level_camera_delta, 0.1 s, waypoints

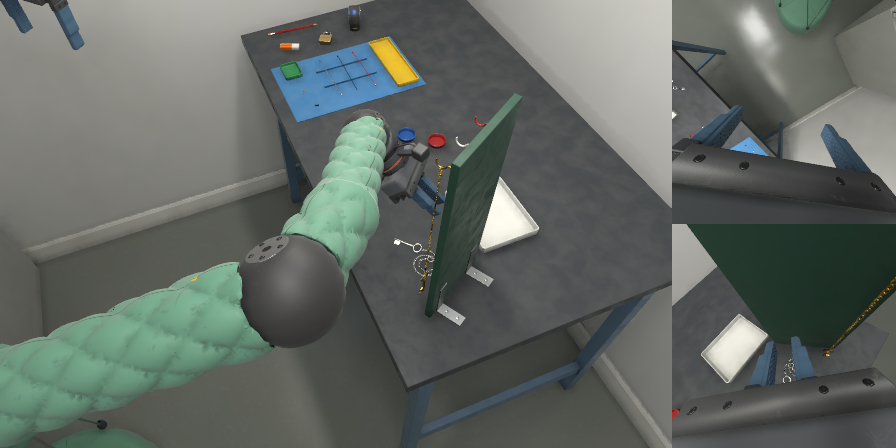R 158 848 671, 66 69 -28, -37 -2 -93, 22. L -508 513 799, 0 100 0, -89 0 45, 110. Camera 1063, -4 80 59, 100 5 0

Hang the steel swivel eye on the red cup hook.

R508599504512484517500 L500500499500500500500
